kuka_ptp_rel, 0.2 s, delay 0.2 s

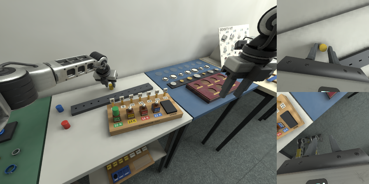R joints 127 66 -115 108 -74 94 39, 400 -322 1002, 0 0 -100, 0 -100 0, 40. L joints 86 16 -97 47 -99 60 28, 678 143 852, 40 -5 -91, -12 -99 0, 34. Torso joints 356. Base. Camera 126 -3 1241, 78 -3 -63, -4 -100 0

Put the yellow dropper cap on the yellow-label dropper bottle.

L: PTP_REL {A1 0.02, A2 0.02, A3 -0.02, A4 0.12, A5 -0.02, A6 0.02, A7 0.06}
L: GRIP(21.2)
